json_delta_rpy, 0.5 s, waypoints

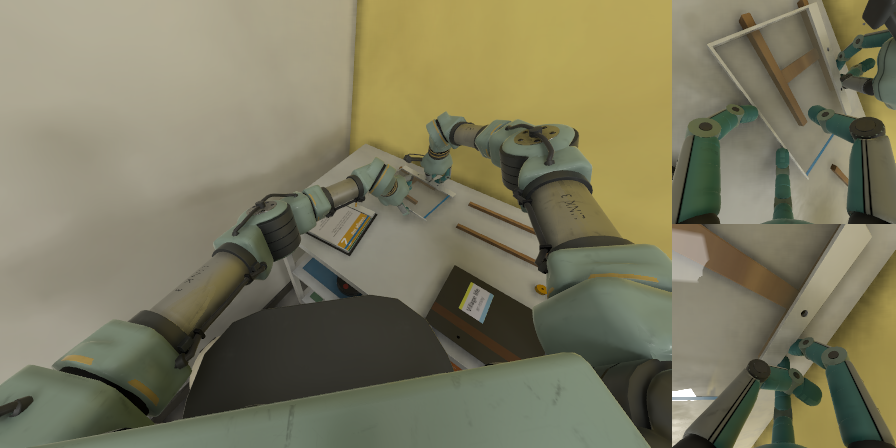R 681 -450 800, 20 -28 -94, 53 -77 34, 20, tips 0 29 102, 12 5 146, -12 5 146. L 597 -300 816, 38 -56 -74, 42 -60 68, 65, tips 0 39 147, 35 -21 147, -34 -22 147. Base. Head -8 51. Camera 103 -14 1339, 62 -9 -78, -14 -99 0

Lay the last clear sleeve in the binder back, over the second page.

{"right": {"position": {"x": -39.4, "y": 52.4, "z": 30.9}, "rotation": {"roll": 11.0, "pitch": 7.8, "yaw": -0.5}, "grip": 0.12, "thumb": {"thumb_x": 0.0, "thumb_y": -0.1, "thumb_z": 0.0}, "index": {"index_x": -0.9, "index_y": -5.7, "index_z": -2.1}, "middle": {"middle_x": 1.8, "middle_y": -5.3, "middle_z": -2.0}}, "left": {"position": {"x": -35.5, "y": 48.6, "z": 29.1}, "rotation": {"roll": 2.5, "pitch": 1.6, "yaw": -1.3}, "grip": 0.44, "thumb": {"thumb_x": 0.0, "thumb_y": 0.2, "thumb_z": 0.0}, "index": {"index_x": 0.0, "index_y": 5.1, "index_z": -1.2}, "middle": {"middle_x": -1.9, "middle_y": 6.1, "middle_z": 0.0}}, "base": {"forward": -0.1, "left": 0.0, "turn_left": 0.0}}
